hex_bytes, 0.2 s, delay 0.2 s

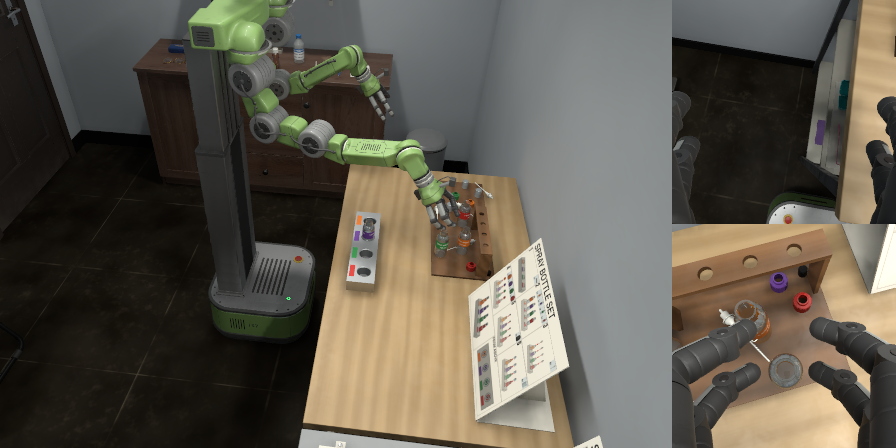R 376 1094 1318, 57 79 -23, -37 0 -93, 36, tips 18 -26 146, 18 26 147, -18 27 146, -18 -27 146. L 217 1049 1962, 59 81 2, 3 0 -100, 126, tips 18 74 147, 18 -74 147, -18 -74 147, -18 74 147. Base. Camera 1254, 1 65 76, 100 -2 0

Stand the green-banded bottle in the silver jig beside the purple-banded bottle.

7957FF893800800800B60800800800800800800800800800800800800800800800800800800000800800800800800800800800800800800800800800800
